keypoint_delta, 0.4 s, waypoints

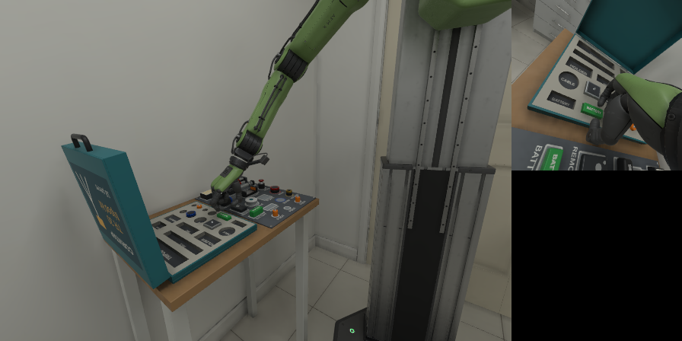R -107 314 677, -2 100 8, -81 3 -58, 16, tips 17 25 107, 18 68 108, 7 43 74, -10 40 66. Base. Camera 1159, -2 27 96, 100 6 0

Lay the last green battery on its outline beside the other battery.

R496506499468503492479496480t500500500i500500500m500500500r500500499 B500500500
